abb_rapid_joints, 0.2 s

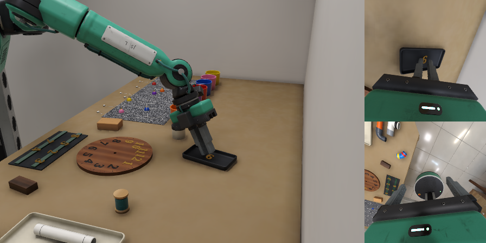R joints 109 19 -88 86 -73 100 -112, 590 -31 310, 0 0 -100, 0 -100 0, 110. L joints 102 7 123 81 97 40 35, 619 688 28, 35 30 -89, 67 59 46, 13. Torso joints 546. Camera 1361 410 444, -88 25 -39, 28 96 -1
T_ROB_R: MoveAbsJ [109.1,19.2,-87.7,85.8,-72.6,99.7,-111.5], vmax, fine, tool0;
T_ROB_R: g_MoveTo 110.0;
T_ROB_L: MoveAbsJ [102.1,6.7,122.6,80.9,96.6,40.4,35.1], vmax, fine, tool0;
T_ROB_L: g_MoveTo 12.9;
Set_torso [546.2];

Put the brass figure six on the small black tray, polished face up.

T_ROB_R: MoveAbsJ [109.3,19.2,-87.6,85.7,-72.5,99.8,-111.5], vmax, fine, tool0;
T_ROB_L: MoveAbsJ [105.1,5.8,121.6,82.8,94.1,41.3,35.9], vmax, fine, tool0;
T_ROB_L: g_MoveTo 38.9;
Set_torso [544.6];
